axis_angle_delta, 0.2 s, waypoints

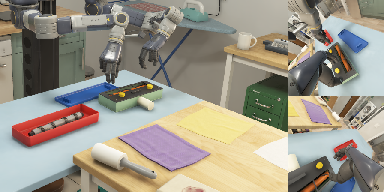R 589 -108 128, 0 0 -100, 52 -85 0, 51, tips 15 14 124, 24 80 126, 6 80 125, -10 40 66, -21 39 59. L 579 110 141, 1 1 -100, 3 100 1, 50, tips 15 -14 124, 24 -80 126, 6 -79 125, -10 -40 66, -21 -39 60. Base. Camera 1862 -1254 768, -64 67 -38, 70 71 7

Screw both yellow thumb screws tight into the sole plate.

right position: -2.0 -1.7 2.3; rotation: -0.01 0.00 1.00 11.8; gripper: 5.0; thumb: 0.0 0.0 0.0; index: 0.0 -0.1 0.0; middle: 0.0 0.0 0.0; ring: 0.0 0.0 -0.1; little: 0.0 0.0 0.0
left position: -2.2 1.5 2.3; rotation: -0.05 0.02 1.00 10.4; gripper: 5.0; thumb: 0.0 0.0 0.0; middle: 0.0 0.0 0.0; ring: 0.0 0.0 0.0; little: 0.0 0.0 0.0
base: 0.0 0.0 0.0
